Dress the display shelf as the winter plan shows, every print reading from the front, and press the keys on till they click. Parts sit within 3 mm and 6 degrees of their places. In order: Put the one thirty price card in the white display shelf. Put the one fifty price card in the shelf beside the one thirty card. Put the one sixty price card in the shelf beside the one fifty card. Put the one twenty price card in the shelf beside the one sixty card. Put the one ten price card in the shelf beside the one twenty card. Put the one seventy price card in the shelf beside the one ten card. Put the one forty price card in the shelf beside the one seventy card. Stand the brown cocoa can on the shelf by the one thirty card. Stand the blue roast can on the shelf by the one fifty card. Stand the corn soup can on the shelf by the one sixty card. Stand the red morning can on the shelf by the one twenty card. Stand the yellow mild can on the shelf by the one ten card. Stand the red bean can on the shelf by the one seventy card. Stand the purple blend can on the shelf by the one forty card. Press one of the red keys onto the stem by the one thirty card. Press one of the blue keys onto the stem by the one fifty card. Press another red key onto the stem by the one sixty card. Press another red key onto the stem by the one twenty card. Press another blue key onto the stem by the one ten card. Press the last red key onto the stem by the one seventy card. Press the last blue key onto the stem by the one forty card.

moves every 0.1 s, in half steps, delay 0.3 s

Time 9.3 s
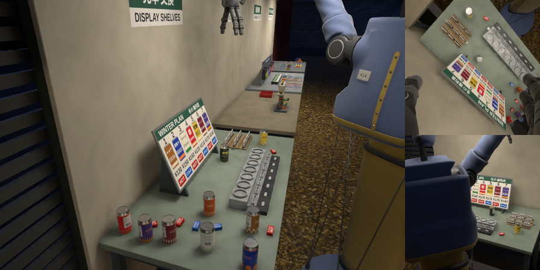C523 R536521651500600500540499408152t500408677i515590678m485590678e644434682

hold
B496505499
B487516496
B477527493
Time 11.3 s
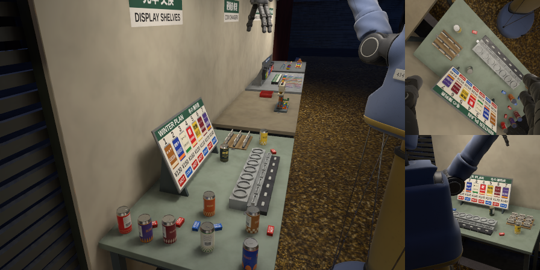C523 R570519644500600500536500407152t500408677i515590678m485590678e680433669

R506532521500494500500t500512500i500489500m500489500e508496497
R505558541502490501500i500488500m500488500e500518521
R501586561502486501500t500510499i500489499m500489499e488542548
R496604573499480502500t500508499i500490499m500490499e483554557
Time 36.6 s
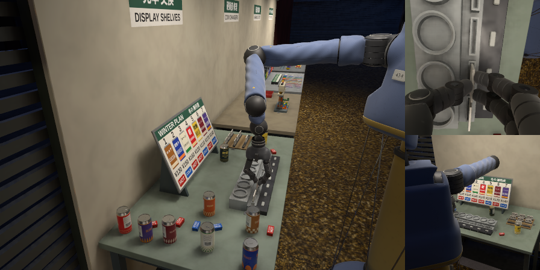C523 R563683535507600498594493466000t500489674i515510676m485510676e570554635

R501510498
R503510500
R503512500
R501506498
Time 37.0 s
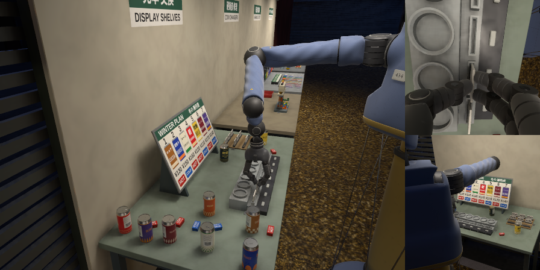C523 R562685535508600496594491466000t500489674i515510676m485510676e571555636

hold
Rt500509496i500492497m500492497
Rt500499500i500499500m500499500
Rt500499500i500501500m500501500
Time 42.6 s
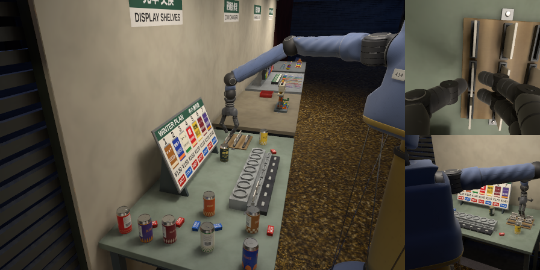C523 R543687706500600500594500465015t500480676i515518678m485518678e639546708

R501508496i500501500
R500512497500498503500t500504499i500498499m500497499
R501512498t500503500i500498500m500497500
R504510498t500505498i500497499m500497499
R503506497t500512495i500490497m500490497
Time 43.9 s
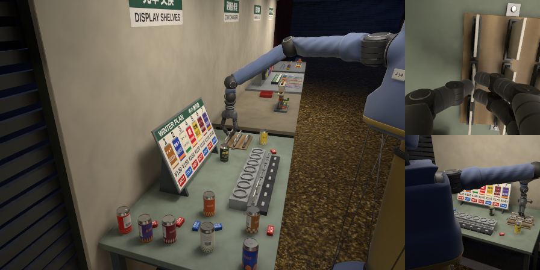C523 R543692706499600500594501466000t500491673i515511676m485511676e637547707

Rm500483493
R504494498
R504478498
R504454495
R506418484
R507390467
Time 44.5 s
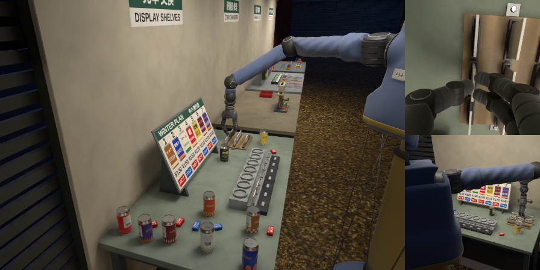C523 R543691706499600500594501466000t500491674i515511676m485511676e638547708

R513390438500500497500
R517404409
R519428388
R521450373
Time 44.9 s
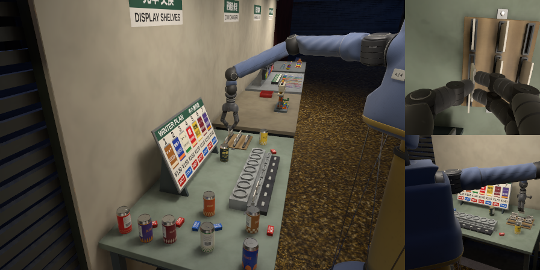C523 R544673701498600501594502466000t500491674i515511676m485511676e646544712

R523472368498500496500
R526486365
R526498362498500496500
R526504362
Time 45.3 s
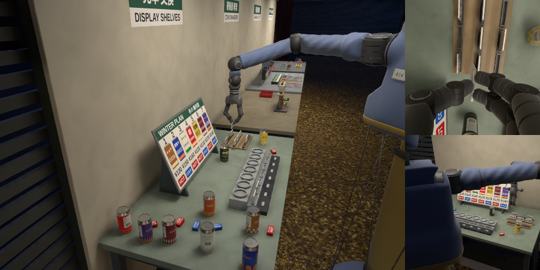C523 R548659676499600501594501466000t500491674i515511676m485511676e645543711

R524510363e438506471
R526516365498500496500e432504466
R526518365e430508459
R525520366497500497500e428512455
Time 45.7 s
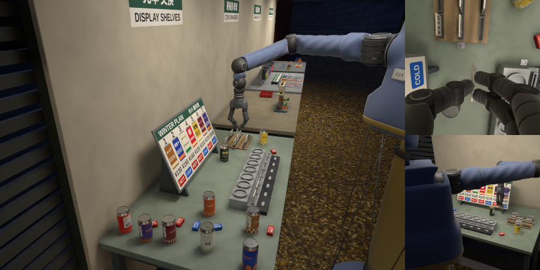C523 R553659646501600501594499466000t500491674i515511676m485511676e634544706

R526522367e423508448
R525522369
R523522368498500499500
R526524367
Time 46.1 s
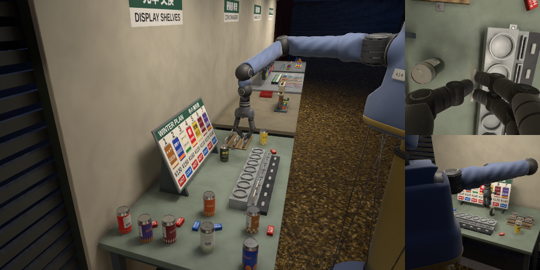C523 R558665616503600500594497466000t500491674i515511676m485511676e617546695

R523524368497500497500
R524526370e425524418
R524526376e428518412
R523526386
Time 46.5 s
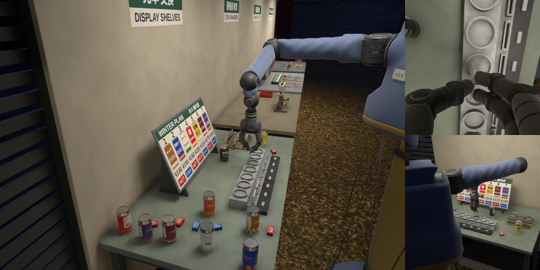C523 R563671587504600500594496466000t500491674i515511676m485511676e598551678

R520524409
R513522435
R509518465
R505514485
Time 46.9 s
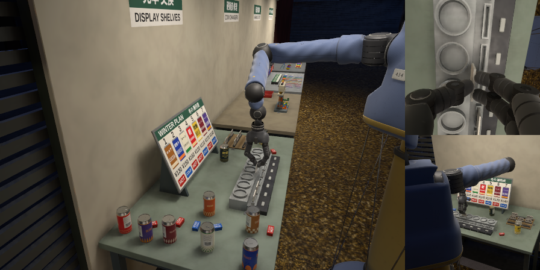C523 R568677561505600499594495466000t500491674i515511676m485511676e583556658

hold
hold
hold
R504498498
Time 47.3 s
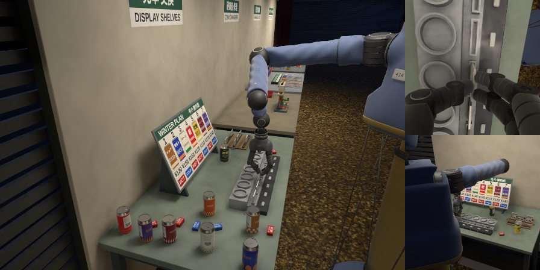C523 R569681554505600499594495466000t500491674i515511676m485511676e580558654

hold
hold
hold
R502498501
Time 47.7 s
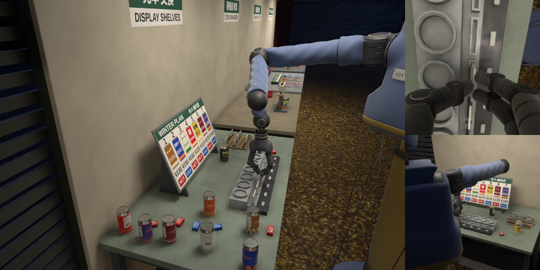C523 R569682554505600498594495466000t500491674i515511676m485511676e581558654

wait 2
R504496498
hold
R503498497498498496500
R500502497495496493500
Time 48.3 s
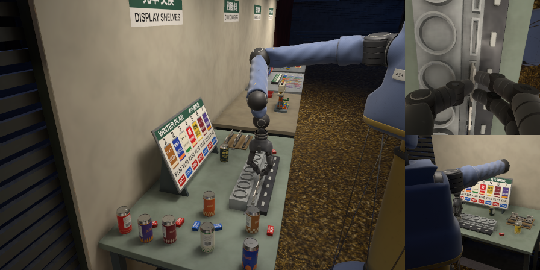C523 R569682554505600498594495466000t500491674i515511676m485511676e581558654

R500506497495498493500
R501508498
R503508500
R504508498m500483492
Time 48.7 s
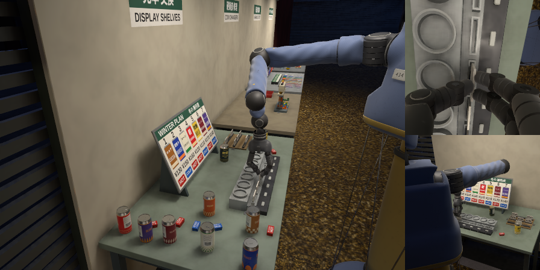C523 R569683554509600496594490468000t500491674i515511676m485511676e581559655

R504508498
R503510500
R503506500
hold
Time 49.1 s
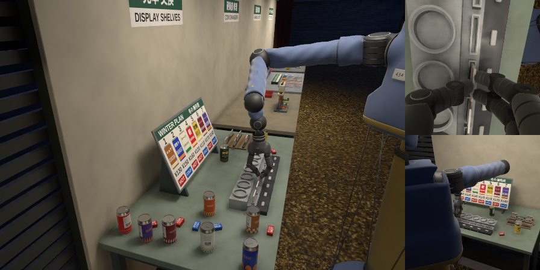C523 R569685554510599496594490468000t500491674i515511676m485511676e581560655

Rt500509496i500492497m500491496
Rt500499500i500499500m500499500
Rt500499500i500501500m500501500
Rt500498500i500503500m500503500
Rt500498500
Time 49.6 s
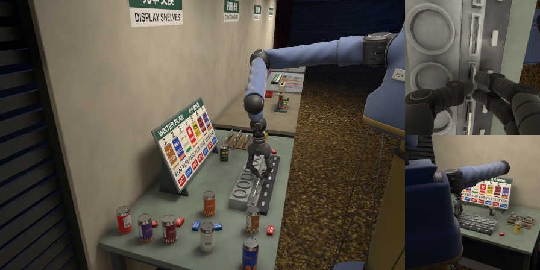C523 R569686554509599496594490468000t500490674i515512677m485511676e581561655

Rm500502500
hold
Rt500497501i500502501m500503501
Rt500495502i500503501m500503501
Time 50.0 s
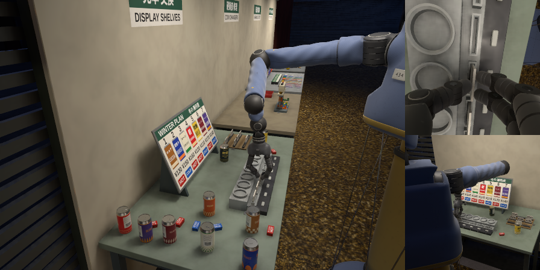C523 R569686554509599496594490468004t500487674i515514677m485514677e581561655

Rt500495502m500503501
Rm500502501
Rt500498501
Ri500501500m500501500
R501488498t500499500m500501500
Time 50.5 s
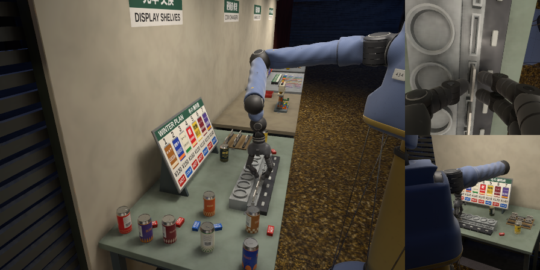C523 R569686554509599496594490468013t500482676i515517678m485517678e581561655

R501474498t500499500
R500464521
R500464558e531472553
R496470594e550468577
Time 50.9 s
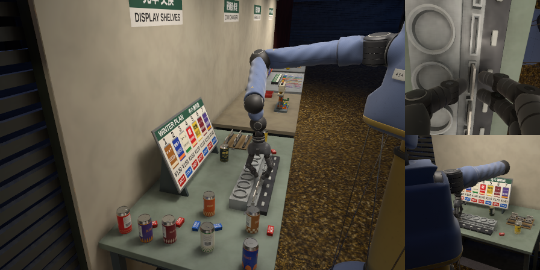C523 R569684554509599496594490468015t500481676i515518678m485518678e582560655

R495480617502500501500
R493488628
R492494630502500501500
R493498628503502503500
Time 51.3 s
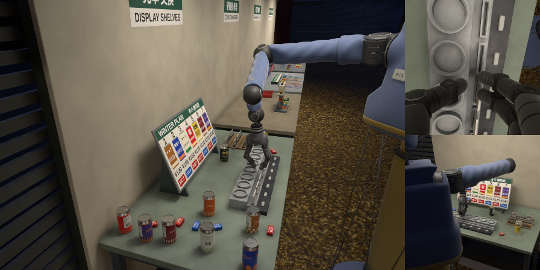C523 R567678573509600496594491468015t500480677i515518678m485518678e592554671

R495500627
R493500628502500504500e582480570
R493500628502500504500e579478562
R495500630503502503500
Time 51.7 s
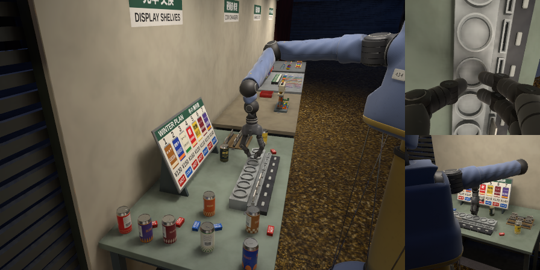C523 R565678602507600497594492467015t500480677i515518678m485518678e610551690

R493502631503502503500
R492504630502500504500
R493504628503500505500
R493506628
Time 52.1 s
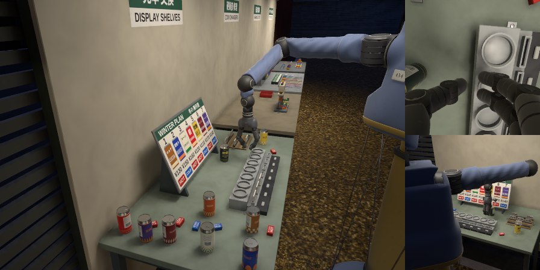C523 R563679632505600498594494466015t500480677i515518678m485518678e628547703

R492504627503502503500
R493506628503502503500
R493508628502500504500
R493508625502500504500
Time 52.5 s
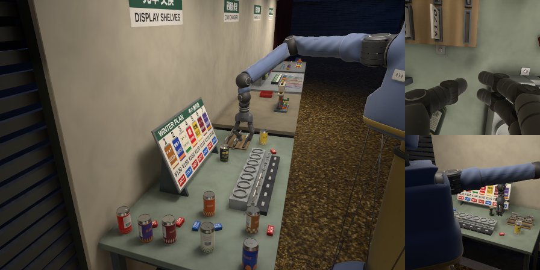C523 R561680661503600499594497466015t500480677i515518678m485518678e642546710

R495510620
R495512598503500503500
R496514573
R498512543
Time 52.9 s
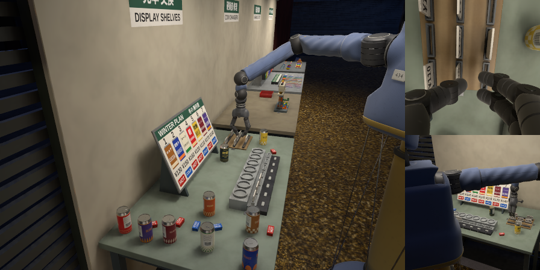C523 R559683689501600499594498466015t500480677i515518678m485518678e650544713

R502512520
R503506505
R501500498
hold
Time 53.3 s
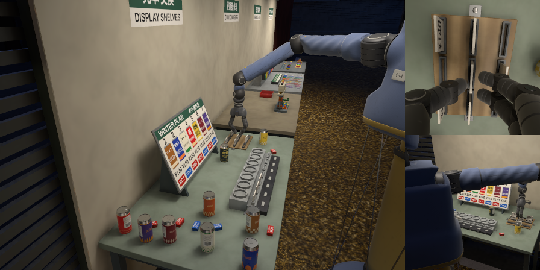C523 R558687701501600500594499466015t500480677i515518678m485518678e650544713

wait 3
R503496497
hold
R503496497
hold
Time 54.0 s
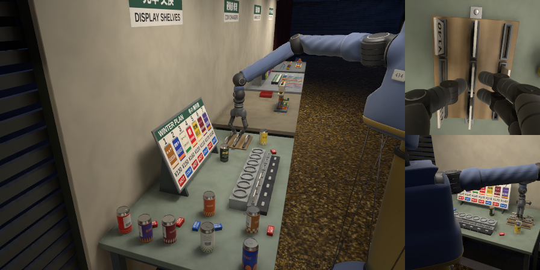C523 R558687701501600500594500466015t500480677i515518678m485518678e650544713

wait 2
R501502498500500503500
R501508498i500501500
R504512498t500504499i500498500m500497499
R503514497t500503500m500497500
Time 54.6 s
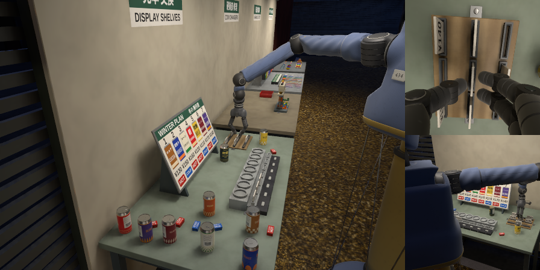C523 R557688701500600500594500466015t500480677i515518678m485518678e650544713

R501512498t500505498i500497499m500496499
R503506500t500513495i500490497m500490497
R504500498t500502500i500499500m500499500
Rt500506498i500495498m500495498
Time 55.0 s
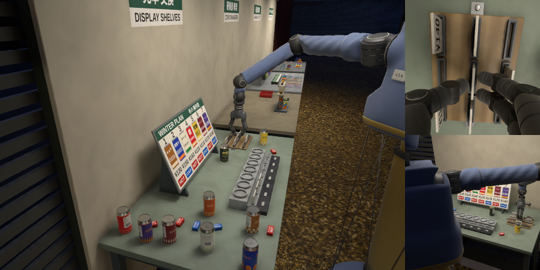C523 R557691701500600500594501466010t500483676i515516678m485516678e649545713

R503496500i500497499
Rt500506497i500495498m500495498
Rt500513494i500489496m500489496
R503498497t500519490i500485493m500484493
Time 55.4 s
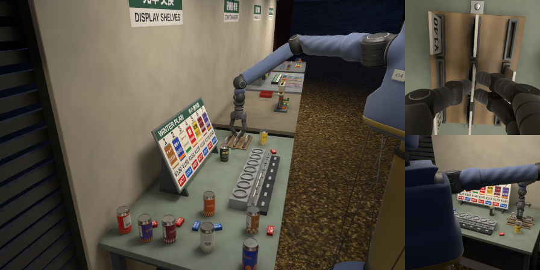C523 R558692701499600501594501466001t500489674i515513676m485512676e649545713

hold
Rt500519490i500484494m500483493
hold
Rt500519490
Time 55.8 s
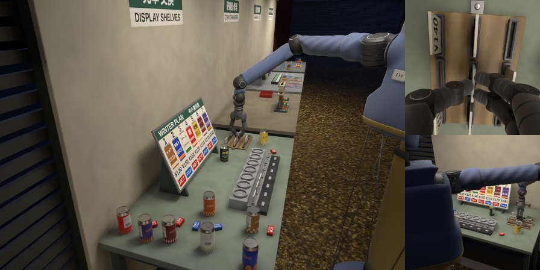C523 R558692701500600500594501466000t500490674i515511676m485511676e649545712

R503494500
R503478500
R503456497
R504424483
R509402465
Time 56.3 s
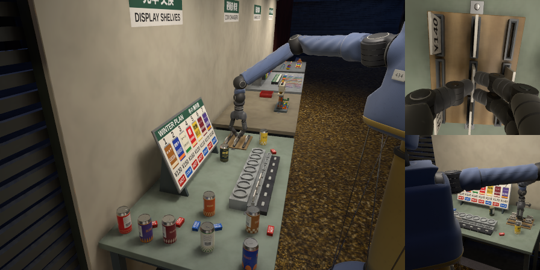C523 R558691701499600500594501466000t500490674i515511676m485511676e649544713

R515404436
R514418409
R515442392498500496500
R516464380
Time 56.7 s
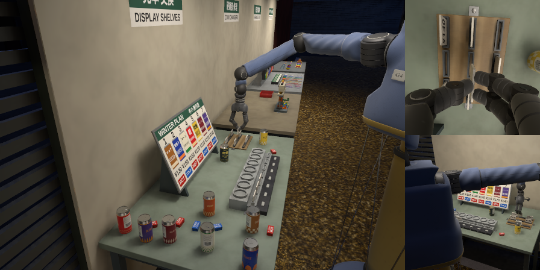C523 R559672693499600501594501466000t500490674i515511677m485510676e657541715

R518482374
R521492373498500496500
R521500373498500496500
R521506373
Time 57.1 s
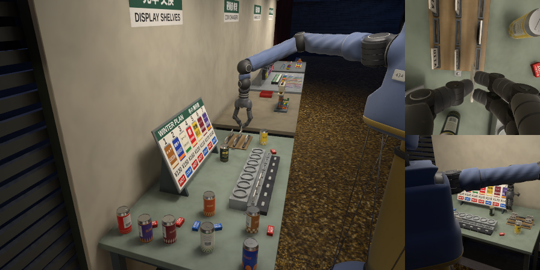C523 R562664668500600500594500466000t500490674i515511677m485510676e653542714

R520510375498500496500e434514470
R518514374
R517518375
R520518375e418508454
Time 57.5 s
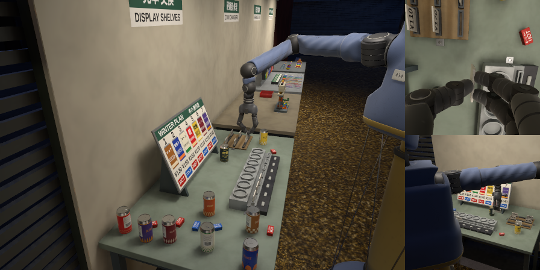C523 R566665640502600500594498465000t500490674i515511677m485510676e639545709

R520518378497500497500e416502447
R523520362e404508434
R520522365500500497500e406518431
R518522377e416526429
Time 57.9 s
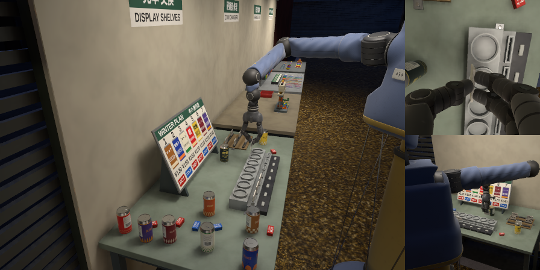C523 R569670614504600499594496465000t500490674i515511677m485510676e622548699

R519522385e425524431
R519524395498498499500e432522432
R516522416
R512520442
